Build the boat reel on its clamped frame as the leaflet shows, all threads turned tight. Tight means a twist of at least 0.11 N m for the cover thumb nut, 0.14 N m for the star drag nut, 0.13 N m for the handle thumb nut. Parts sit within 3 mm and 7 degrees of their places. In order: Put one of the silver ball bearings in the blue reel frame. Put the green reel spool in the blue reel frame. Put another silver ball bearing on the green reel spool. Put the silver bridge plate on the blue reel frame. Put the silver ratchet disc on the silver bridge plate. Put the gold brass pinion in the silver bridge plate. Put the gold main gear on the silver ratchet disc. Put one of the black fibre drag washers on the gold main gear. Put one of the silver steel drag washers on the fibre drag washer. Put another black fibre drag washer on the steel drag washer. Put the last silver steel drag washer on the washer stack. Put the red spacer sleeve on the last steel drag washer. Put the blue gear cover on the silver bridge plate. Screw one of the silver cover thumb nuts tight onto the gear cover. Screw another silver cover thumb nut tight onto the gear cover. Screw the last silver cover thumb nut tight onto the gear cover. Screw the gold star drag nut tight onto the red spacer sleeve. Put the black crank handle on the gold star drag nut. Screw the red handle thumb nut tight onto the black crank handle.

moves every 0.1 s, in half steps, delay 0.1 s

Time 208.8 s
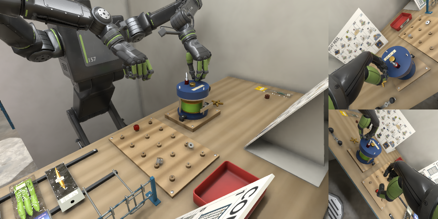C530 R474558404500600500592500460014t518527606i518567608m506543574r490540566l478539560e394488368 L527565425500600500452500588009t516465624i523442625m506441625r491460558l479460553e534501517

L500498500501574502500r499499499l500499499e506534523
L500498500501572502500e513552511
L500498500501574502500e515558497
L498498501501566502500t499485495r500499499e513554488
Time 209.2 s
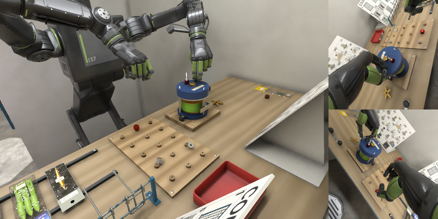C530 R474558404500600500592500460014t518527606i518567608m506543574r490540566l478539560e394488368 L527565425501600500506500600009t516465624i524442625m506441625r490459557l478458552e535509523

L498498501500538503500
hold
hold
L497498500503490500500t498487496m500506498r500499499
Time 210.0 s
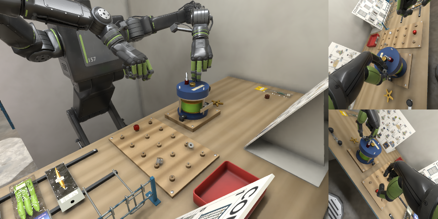C530 R474558404500600500592500460014t518527606i518567608m506543574r490540566l478539560e394488368 L527564425500600500506500600011t516466624i524440626m506439625r490458556l478458551e537515523

L496486498499418498500
L494488499500416500500t500502500i500497500m500498500r500500501l500500501
L496490498500410500500r500501502
L496494498499402498500t499501500m500499500r500501506l500502505
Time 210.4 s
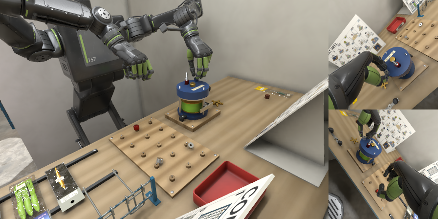C530 R474558404500600500592500460014t518527606i518567608m506543574r490540566l478539560e394488368 L527562425500600500447500585018t516469624i523436626m506437625r490459557l478458552e536511520

L496498498499396498500r500501504l500501503e495462405
L496498498500392500500r500500503l501503504
L494498499500390500500r500500502l501501503e481470388
L493500500503390500500l501501504e471468392
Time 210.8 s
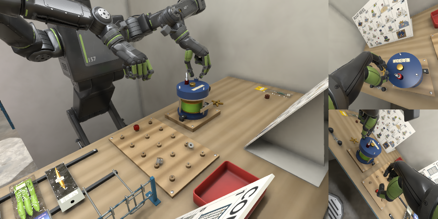C530 R474558404500600500592500460014t518527606i518567608m506543574r490540566l478539560e394488368 L527562424499600499403500522019t515470624i524435626m506436625r490460562l479461556e535504502

L496502501503390500500r500500502l500500502e454448400
L497506502502392499500r500500502e451452412
L497508502502392499500r500500502l500500501e455470421
L497512502501392502500r500500502e462488431
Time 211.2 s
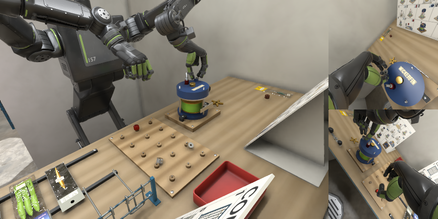C530 R474558404500600500592500460014t518527606i518567608m506543574r490540566l478539560e394488368 L527563424500600500417500444019t515470624i524435626m506436625r490460564l479461559e527495481

L498508501500420500500e471492454
L498502501500464500500
L498498501500492500500
L500498503
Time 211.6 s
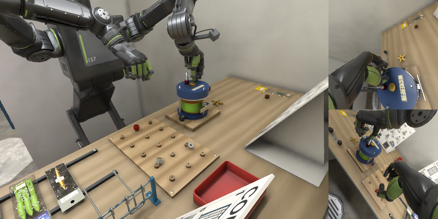C530 R474559404500600501592500460014t518527606i518567608m506543574r490540566l478539560e394488368 L527565424500600500452500412019t515470624i524435626m506436625r490460566l479461560e521492471

hold
hold
L498498501500506500500t500496500i500506500m500505500
L498498501500514500500
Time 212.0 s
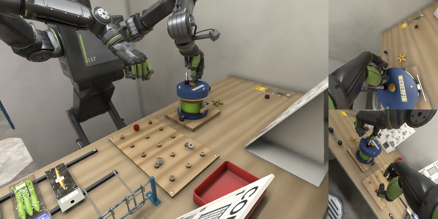C530 R474558404500600500592500460014t518527606i518567608m506543574r490540566l478539560e394488368 L527565424500600500452500413019t515470624i524436626m506436625r490460566l479461560e521492471

L498498501500524500500i500506500m500505500
L498498501500538500500t500501500i500501500m500501500
L497498500500564500500t500495499i499504499m500502499r500500499l500499499
L497498500500590500500t501488496i499506497m500505497r500500497l501500497e511482546
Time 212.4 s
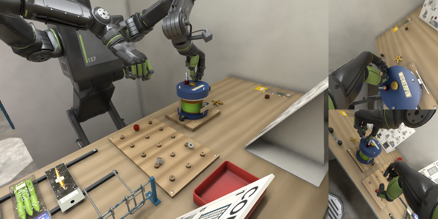C530 R474558404500600501592500460014t518527606i518567608m506543574r490540566l478539560e394488368 L527565424500600500432500427013t515468624i524440626m506441625r490460566l479461560e522491473

L498496501500602500500t501486496i499508497m500506497l501500497
L498496501500604500500t501486496i499508497m500507497r500500497l501500497
L500496500500602500500r500500497l501500497e527502584
L500496500500602500500
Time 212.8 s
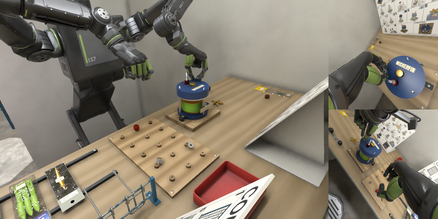C530 R474558404500600501592500460014t518527606i518567608m506543574r490540566l478539560e394488368 L527565425500600501400500494009t515465624i524442625m506441625r490460562l479461556e526489486

L497496500500602500500t502487495r500500497l500500498e536542605
L498496501500602500500r500500497l500500498
L500496500500600500500
L498496501500596500500t501487496r499499498l500499498
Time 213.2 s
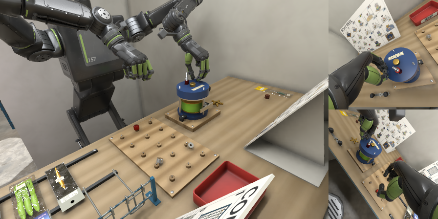C530 R474559404500600501592500460014t518527606i518567608m506543574r490540566l478539560e394488368 L527565425500600500424499565009t516466624i524442625m506442625r491460559l479461553e533496508

L497496500500588500500
L497498500500580500500t500486495
L498498501500576500500r500499499l500499499
L496498501501574502500e508536511
